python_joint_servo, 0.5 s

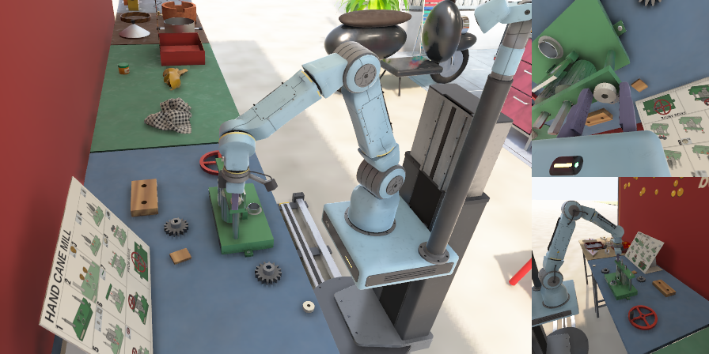R joints -17 21 -9 103 -13 64 6, 526 87 969, 2 0 -100, 29 96 1, 41. Torso joints 436. Base. Camera 689 934 1650, -23 -79 -57, -97 24 5
arm.servo_j([-0.303, 0.373, -0.155, 1.803, -0.235, 1.119, 0.111])
arm.gripper.move(0.041)
torso.move(0.436)
base.move(0.000, 0.000, 0.000)

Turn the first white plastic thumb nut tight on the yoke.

arm.servo_j([-0.118, 0.333, 0.079, 1.864, -0.328, 1.101, -0.870])
